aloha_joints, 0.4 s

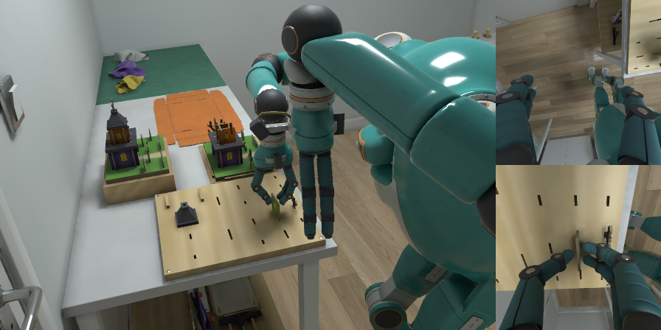R joints 95 44 -68 119 -97 93 81, 378 -38 51, 1 1 -100, -97 -24 -1, 13, tips 0 -16 145, 12 15 147, -12 14 146. L joints 92 101 -34 127 -57 107 -32, 329 308 272, 0 0 -100, 0 -100 0, 126, tips 0 75 145, 12 -74 147, -12 -74 147. Torso joints 425. Base. Camera 392 857 631, 4 -88 -48, -100 -1 -7
[1.600, 1.757, -0.596, 2.208, -1.001, 1.870, -0.551, 1.00, 0.000, 0.075, 0.145, 0.012, -0.074, 0.147, -0.012, -0.074, 0.147, 1.660, 0.761, -1.193, 2.085, -1.690, 1.620, 1.422, 0.10, 0.000, -0.016, 0.145, 0.012, 0.015, 0.147, -0.012, 0.014, 0.146, 0.425, 0.000, 0.000, 0.000]

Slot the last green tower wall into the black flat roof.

[1.600, 1.757, -0.596, 2.208, -1.001, 1.870, -0.552, 1.00, 0.000, 0.075, 0.145, 0.012, -0.074, 0.147, -0.012, -0.074, 0.147, 1.659, 0.761, -1.194, 2.086, -1.691, 1.620, 1.422, 0.03, 0.000, -0.011, 0.145, 0.012, 0.010, 0.147, -0.012, 0.010, 0.146, 0.425, 0.000, 0.000, 0.000]
